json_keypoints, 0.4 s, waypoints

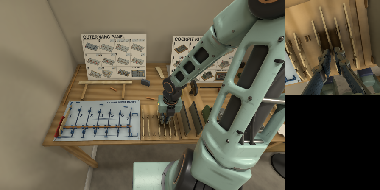R 326 14 906, 0 0 -100, 0 -100 0, 13. Base. Head -1 52. Camera -4 134 1536, 62 -1 -78, -1 -100 0
{"arm": {"points": [326.1, 13.6, 1025.8, 325.7, 30.1, 905.8, 325.8, -2.8, 905.8]}, "base": [0.0, 0.0, 0.000], "head": [-0.010, 0.899]}

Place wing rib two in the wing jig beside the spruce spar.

{"arm": {"points": [325.9, 14.3, 1011.8, 325.9, 30.8, 891.8, 326.1, -2.2, 891.9]}, "base": [-0.1, 0.0, 0.000]}
